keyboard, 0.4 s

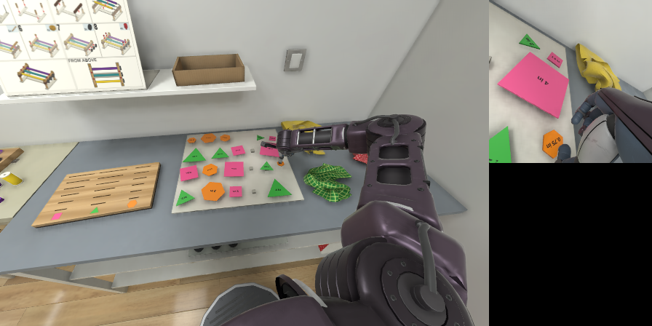R 166 521 513, 0 100 0, 41 0 91, 17, tips 14 19 90, 14 60 91, 6 36 63, -8 34 56, -18 33 50. Base. Head -28 47. Camera 563, 0 73 68, 100 0 0

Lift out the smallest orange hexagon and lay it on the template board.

> f4 x1
